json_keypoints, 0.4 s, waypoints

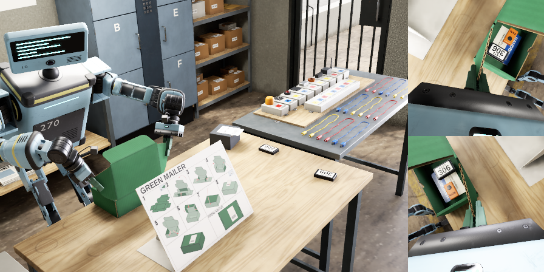R 660 -162 152, 19 47 -86, 95 -30 5, 2. L 655 164 154, 21 -48 -85, -94 -33 -5, 2. Base. Camera 1947 -868 1021, -65 63 -44, 71 70 -5
{"right": {"points": [636.9, -219.0, 255.7, 648.9, -158.8, 151.9, 670.3, -165.5, 153.0]}, "left": {"points": [629.8, 221.6, 256.8, 644.3, 160.6, 153.9, 665.4, 167.9, 155.0]}, "base": [0.0, 0.0, 0.000]}

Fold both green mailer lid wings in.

{"right": {"points": [606.8, -204.5, 252.7, 636.0, -149.4, 149.7, 652.5, -160.6, 150.2]}, "left": {"points": [600.2, 205.6, 254.6, 632.8, 150.5, 152.6, 649.0, 162.3, 153.4]}, "base": [0.1, 0.1, 0.000]}
